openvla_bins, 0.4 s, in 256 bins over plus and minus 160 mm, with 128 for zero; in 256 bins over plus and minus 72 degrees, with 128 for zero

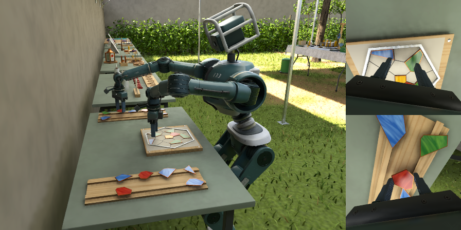R -337 -37 1753, 1 94 34, -70 -24 67, 54. L -94 88 1397, 1 94 34, 10 -34 94, 61. Base. Camera 1400, -1 -94 -34

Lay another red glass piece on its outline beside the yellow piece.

175 150 65 128 125 126 102 110 149 67 128 132 130 142 128 128 128
